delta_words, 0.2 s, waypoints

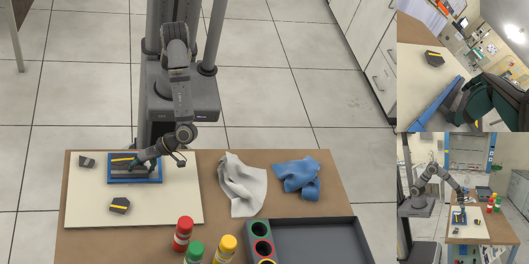R -30 1258 918, -21 98 -6, -96 -22 -19, 36, tips 12 6 104, 12 73 106, 5 36 59. Base. Camera 1302, 10 75 66, 99 -13 0

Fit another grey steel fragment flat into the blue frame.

R left 1 up 21 near 3 tipaway 1 ccw 2 open 5t500497500i500504499m500500503
